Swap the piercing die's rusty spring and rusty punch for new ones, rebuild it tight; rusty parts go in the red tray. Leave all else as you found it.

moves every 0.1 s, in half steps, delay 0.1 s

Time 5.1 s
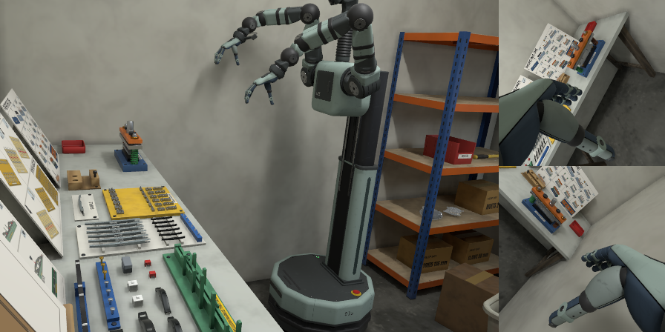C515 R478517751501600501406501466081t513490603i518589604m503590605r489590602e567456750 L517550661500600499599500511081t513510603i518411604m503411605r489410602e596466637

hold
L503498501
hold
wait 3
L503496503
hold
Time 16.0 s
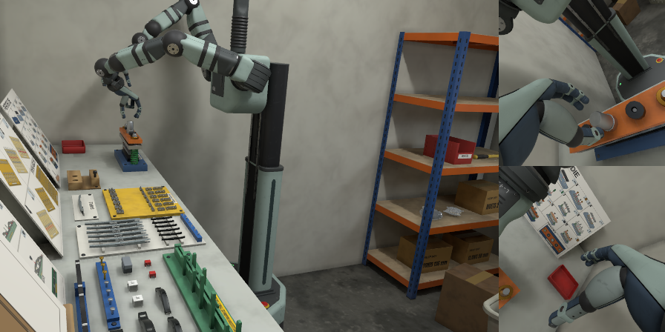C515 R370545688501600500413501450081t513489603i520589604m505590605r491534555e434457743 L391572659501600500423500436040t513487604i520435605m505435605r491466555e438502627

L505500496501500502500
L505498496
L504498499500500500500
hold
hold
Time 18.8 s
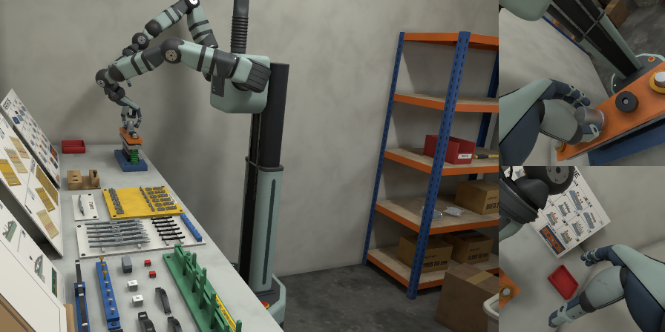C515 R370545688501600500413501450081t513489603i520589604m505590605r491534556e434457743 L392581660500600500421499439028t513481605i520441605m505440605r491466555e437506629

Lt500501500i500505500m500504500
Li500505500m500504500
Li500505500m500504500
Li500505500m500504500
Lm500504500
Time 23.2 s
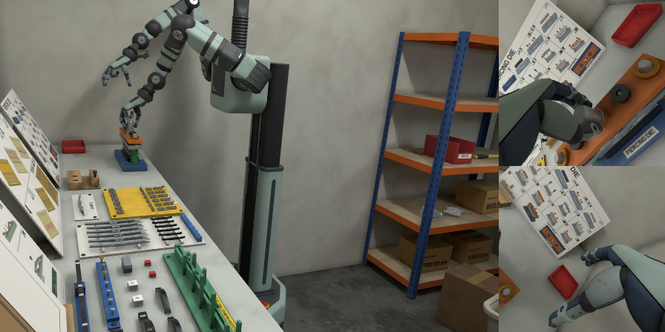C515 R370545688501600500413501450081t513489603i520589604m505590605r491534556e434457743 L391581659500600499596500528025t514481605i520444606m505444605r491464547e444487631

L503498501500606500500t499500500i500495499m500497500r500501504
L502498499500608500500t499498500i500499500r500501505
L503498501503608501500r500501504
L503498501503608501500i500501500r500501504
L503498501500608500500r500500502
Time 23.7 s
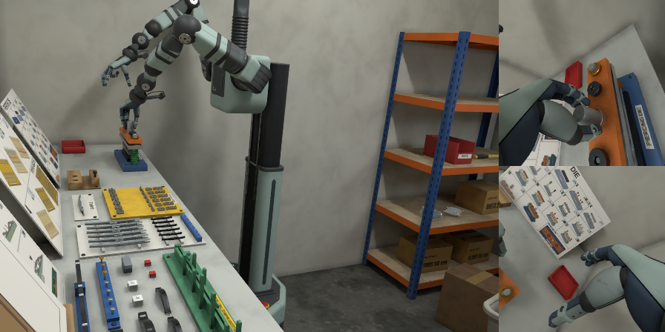C515 R370545688501600500413501450081t513489603i520589604m505590605r491534556e433457743 L392581660500600499576500435030t513482605i520439605m505440605r491466554e451489605

L503498501500610500500
L503498501500608500500
L502500499500608500500
L504500500500608500500
L506500500500606500500
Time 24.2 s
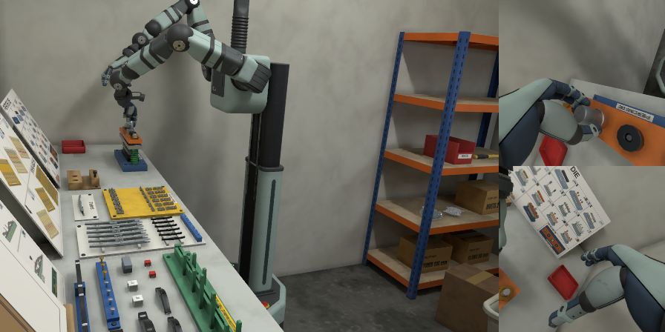C515 R370545688501600500413501450081t513489603i520589604m505590605r491534555e434457743 L392581660499600500475500403029t513481605i520440605m505440605r491466555e442498615

L506498500497606499500
L506498500497596499500
L506498500499558498500
L506498498500520500500
hold
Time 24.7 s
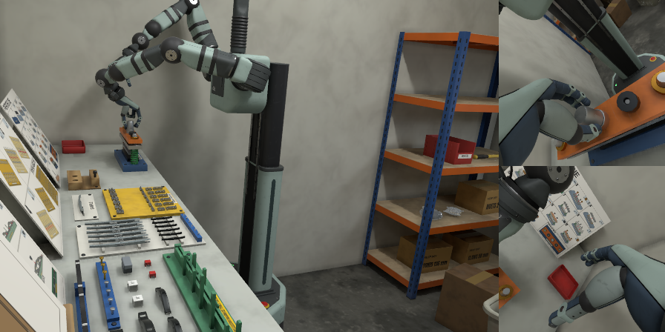C515 R370545688501600500413501450081t513489603i520589604m505590605r491534555e434457743 L392581660500600500421500439029t513482605i520440605m505440605r491466555e437506629

hold
Lt500498500i500502500m500502500
Lt500495500i500505500m500505500
Lt500495500m500505500
Lt499500500i500505500m500505500
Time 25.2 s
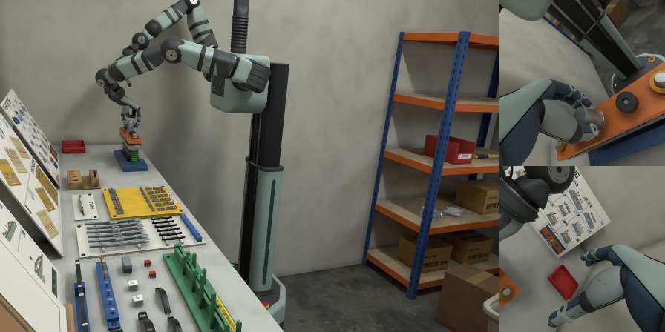C515 R370545688501600500413501450081t513489603i520589604m505590605r491534556e434457743 L392581659500600500421500439024t513480605i520444605m505444605r491466555e437506629

Lt500501500i500505500m500505500
Li500505500m500505500
Li500505500m500501500
Li500506500
Lt500492498i499502499m500503498
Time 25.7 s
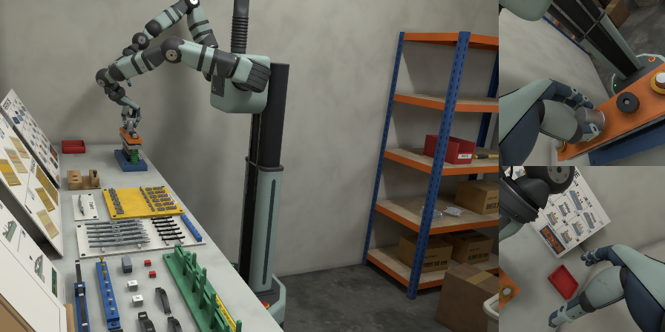C515 R370545688501600500413501450081t513489603i520589604m505590605r491534556e434457743 L392581660500600500421500439021t513482605i520449606m505447606r491466555e437506629

Lt500487497i499503498m500506498r500500498
L504500499500490500500t500487497i499504498
L502500499500450500500i499505498r500500497
L502498499500410500500t501489498m500506498
L502498499503392501500r500500498e535460412
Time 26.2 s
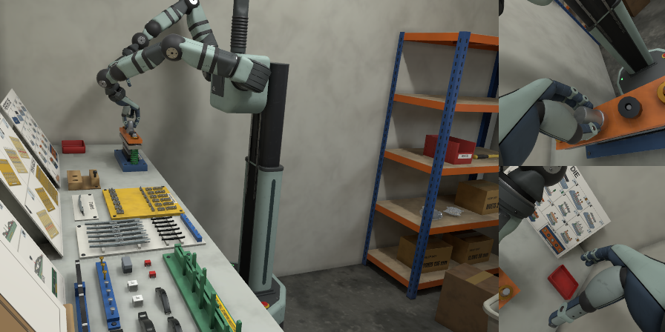C515 R370545688501600500413501450081t513489603i520589604m505590605r491534555e434457743 L392581660500600499447499415019t512479604i520449605m506447606r491466552e439501622

L500498500503390501500t502487497i499506498m499507497r500500498
L499498498500390500500t502485496m499508497r500500498
L499498498500390500500i498507498r500500498
L499498498500390500500m500509496r500499498e532480455
L499498498501388502500t502485496r500499498
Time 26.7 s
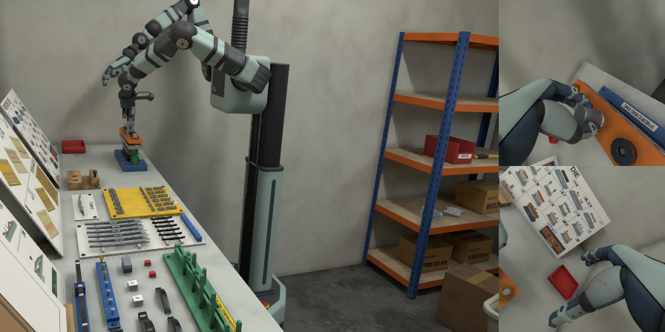C515 R370545688501600500413501450081t513489603i520589604m505590605r491534555e434457743 L392581660500600499536499407018t512479604i520448605m505447606r491466550e448494606

L499498498501388502500r500499498
L501498497500390500500
L501500497500394500500
L501500497500394500500
L503500497500392500500e467498603
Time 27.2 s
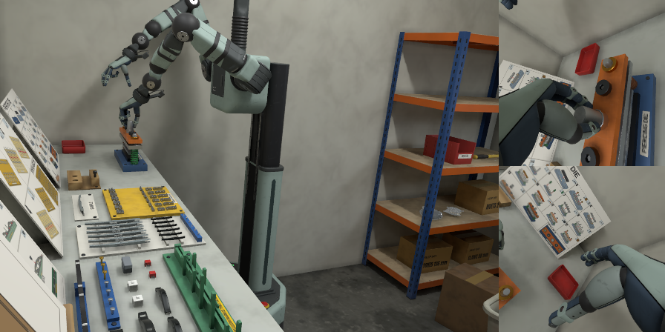C515 R370545688501600500413501450081t513489603i520589604m505590605r491534556e434457743 L391581659500600500598500481018t513478604i520448606m506447606r491465547e449487611

L503500497500390500500
L504500499500388500500
L506500498500396500500
L506498500500434500500
L506500500500476500500
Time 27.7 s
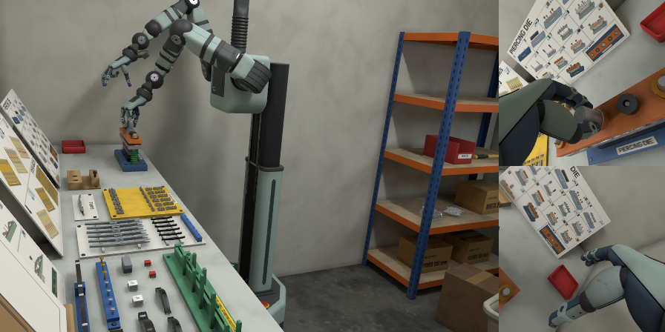C515 R370545688501600500413501450081t513489603i520589604m505590605r491534556e433457743 L391581659500600500572500570018t513478604i520448605m506447605r491465547e442490638

L506500498500496500500
hold
Lt502489498i499506498m499507498r500499500
Lt500496499i500502499m500502499
L504500500500504500500t499500500i500499500m500499500r500501500
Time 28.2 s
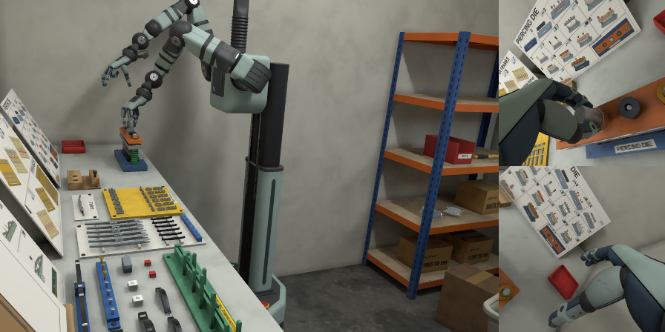C515 R370545688501600500413501450081t513489603i520589604m505590605r491534556e434457743 L391581659500600500568500573019t513479605i520448606m506447606r491464547e442492641

L504500500500512500500t499501500r500501500
L504500499500524500500
L502500499500556500500t500502500i499500500m500500499
L500498500500590500500t500504500i500498500m500497500e517478410
L502498499500604500500t500505500i500493500m500493500r500500502
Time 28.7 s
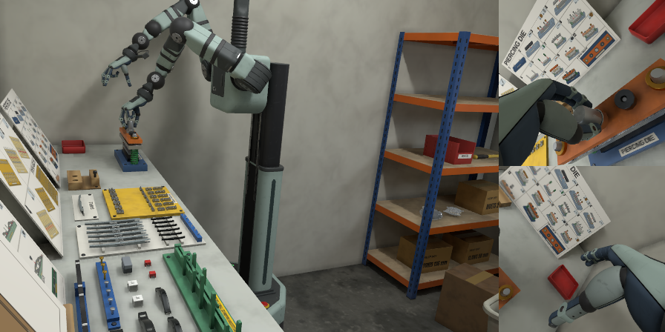C515 R370545688501600500413501450081t513489603i520589604m505590605r491534556e434457743 L391581659500600499588500548023t513481605i520446606m506445605r491465547e443489636

L504498499500606500500t500503500m500494500r500501505
L504496499500606500500t500499500i500496500m500497500r500502505
L503498501503608501500r500501505
L503498501503608501500
L502498499500608500500r500499502e505532453
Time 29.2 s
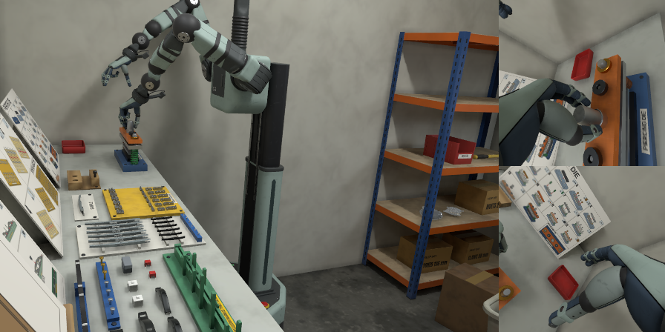C515 R370545688501600500413501450081t513489603i520589604m505590605r491534556e434457743 L392581660500600500588500453031t513482605i520440606m506439606r491467553e450488609

L502498499500608500500r500500502
L502500499500608500500r500500501
L504498500500608500500
L504498500500608500500
L504500500500608500500
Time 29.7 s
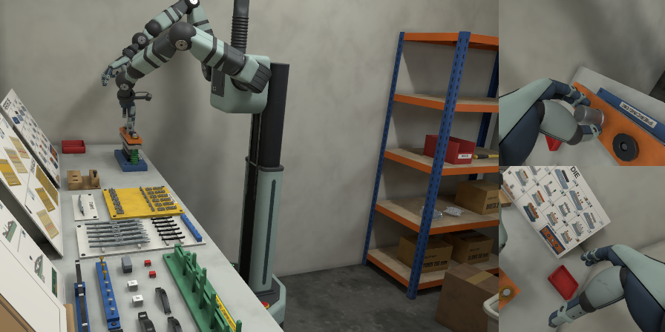C515 R370545688501600500413501450081t513489603i520589604m505590605r491534556e433457743 L392581659500600500508500400030t513482605i520440606m506439606r491466555e447494606

L506500500500608500500
L506498500500608500500
L506498500497600499500
L506498500497562499500
hold
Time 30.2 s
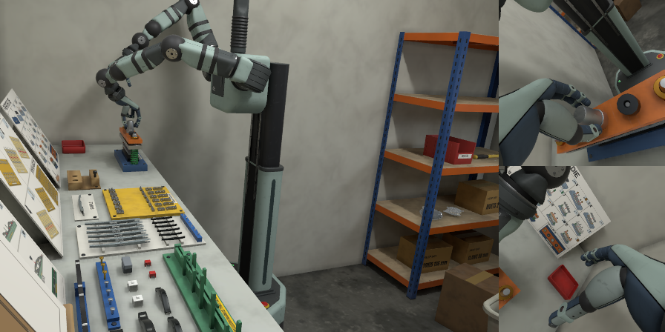C515 R370545688501600500413501450081t513489603i520589604m505590605r491534556e434457743 L392581660500600500423500436030t513482605i520440606m506439606r491466555e437505627

L507498495500502500500
hold
L504498499t500498500i500504500m500503500
Lt500495500i500507500m500506500
Lt500495500i500507500
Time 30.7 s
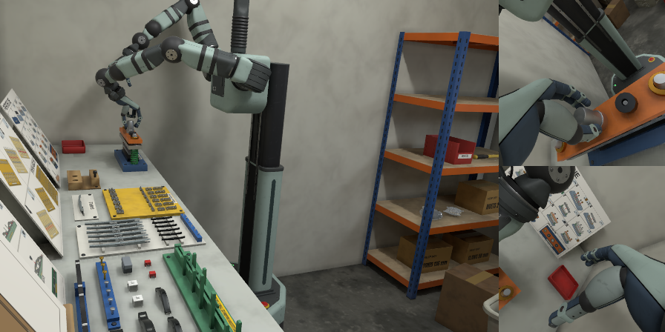C515 R370545688501600500413501450081t513489603i520589604m505590605r491534556e434457743 L392581659500600500421500439026t513481605i520443606m506442606r491466555e437506629

Lt500499500i500507500m500506500
Li500507500m500506500
Lm500506499
Lt500493499i499503499m499502499
Lt500487497i499504498m499503498r500500498
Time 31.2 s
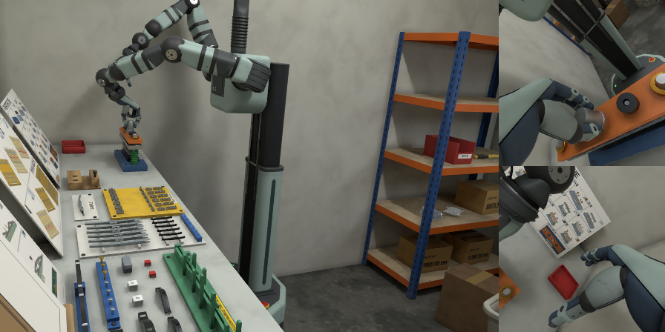C515 R370545688501600500413501450081t513489603i520589604m505590605r491534555e434457743 L392581660500600500421500439020t513482605i520450607m506448606r491466555e437506629

Lt501481495i499506497m499505497
Lt501483495i499507497m500506497r500500497
L504498500500492500500t501483496i498509497m500508497
L503498501500454500500t501484496i498509497r500500498
L503498501501414502500r500500498
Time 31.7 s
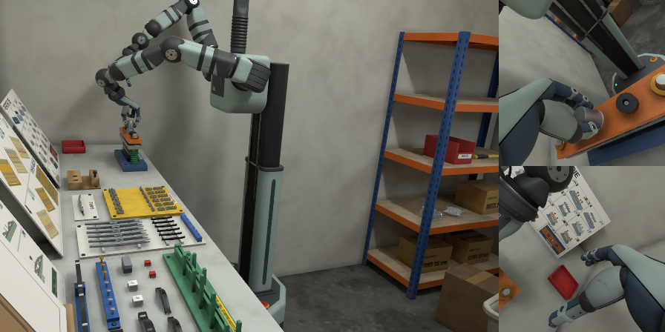C515 R370545688501600500413501450081t513489603i520589604m505590605r491534556e434457743 L392581659500600499425500433018t513479605i520449606m505447605r491466552e437505629

L502498499501394502500
L500498500503390501500r500500498e537470413
L498498501503390501500
L497498499500390500500r500499498
L497498499500390500500
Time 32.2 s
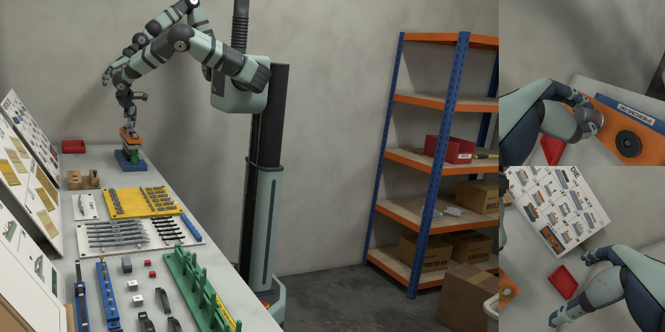C515 R370545688501600500413501450081t513489603i520589604m505590605r491534556e434457743 L392581660500600500514500401018t512478605i520449606m505447606r492466549e446496608

L497498499501390502500e522484474
L499498496501390502500r500499499
L499498496501390502500
L499498498500390500500
L499500498500392500500
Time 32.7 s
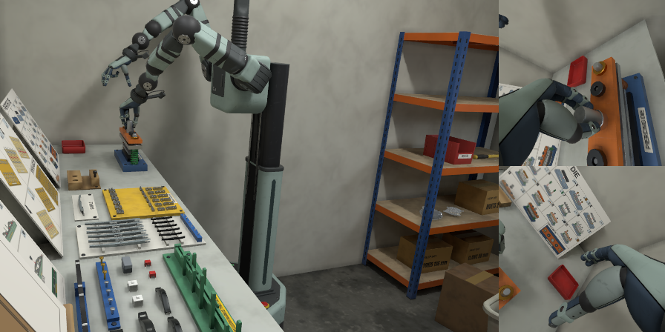C515 R370545688501600500413501450081t513489603i520589604m505590605r491534556e434457743 L391581660500600500592500461018t512478605i520449606m505447606r491465548e450489605

L501500497501392502500
L500500496501390502500
L502500495500390500500
L503500497500394500500e474540600
L506498498500430500500
